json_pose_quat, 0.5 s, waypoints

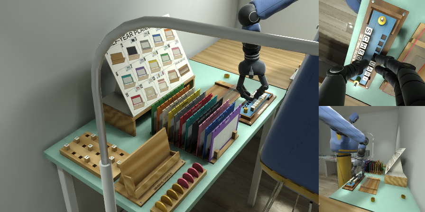R 489 -458 57, -12 -10 -99, 90 40 -15, 14, tips 0 -19 176, 15 17 177, -15 19 178. Base. Camera -74 765 856, 56 -61 -56, -74 -67 0
{"arm": {"position": [0.489, -0.458, 0.057], "rotation": [0.023, -0.543, -0.836, 0.073], "gripper": 0.014, "thumb": [0.000, -0.019, 0.176], "index": [0.015, 0.017, 0.177], "middle": [-0.015, 0.019, 0.178]}, "base": [0.000, 0.000, 0.000]}

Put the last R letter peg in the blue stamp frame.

{"arm": {"position": [0.515, -0.378, 0.139], "rotation": [0.001, -0.311, -0.948, 0.066], "gripper": 0.019, "thumb": [0.000, -0.022, 0.176], "index": [0.015, 0.020, 0.177], "middle": [-0.015, 0.020, 0.178]}, "base": [0.000, 0.000, 0.001]}
